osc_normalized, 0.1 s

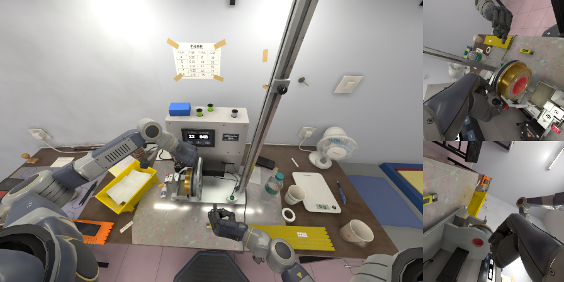R 307 -2 943, 90 38 -21, -37 93 6, 0, tips 21 44 80, 17 48 124, 6 43 75, -10 40 66, -22 39 59. L 469 122 991, 35 0 -94, 32 94 12, 13, tips 15 -27 124, 15 -66 125, 6 -44 74, -10 -40 66, -21 -39 60. Base. Head 3 46. Camera 113 5 1504, 70 3 -72, 5 -100 0

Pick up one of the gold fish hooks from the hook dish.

[0.000, 0.000, 0.000, 0.000, 0.000, 0.000, 1.00, 0.000, 0.000, 0.000, 0.000, 0.000, 0.000, 0.000, 0.000, 0.000, 0.000, 0.000, 0.000, 0.000, 0.000, 0.000, -0.012, -0.002, 0.030, 0.000, 0.000, 0.000, 0.75, 0.000, 0.000, 0.000, 0.000, 0.000, 0.000, 0.000, 0.000, 0.000, 0.000, 0.000, 0.000, 0.000, 0.000, 0.000, 0.000, 0.000, 0.000, 0.000, 0.000]
